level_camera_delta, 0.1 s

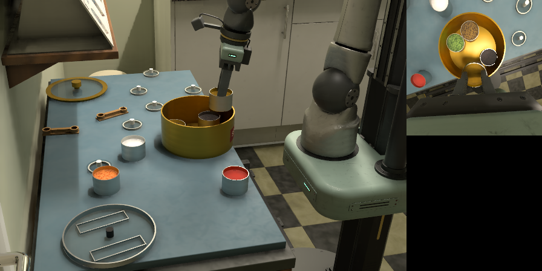R 54 475 1102, -17 98 1, 3 0 100, 28. Base. Camera 1452, 1 48 88, 100 -2 0

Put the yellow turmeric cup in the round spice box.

R501513500500500500504
